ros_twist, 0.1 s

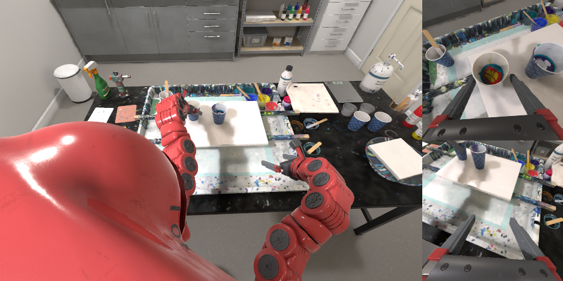R 605 160 187, 33 62 -71, 88 -47 0, 80. L 603 610 147, 59 29 -75, 44 -90 0, 80. Camera 140 54 817, 46 43 -78, 68 -73 0

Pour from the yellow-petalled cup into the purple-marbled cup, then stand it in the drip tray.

right_twist: {linear: {x: 0.000, y: 0.001, z: 0.000}, angular: {x: 0.00, y: 0.00, z: 0.00}}
right_gripper: {position: 0.080}
left_twist: {linear: {x: 0.044, y: 0.025, z: -0.059}, angular: {x: 0.00, y: 0.00, z: 0.00}}
left_gripper: {position: 0.080}
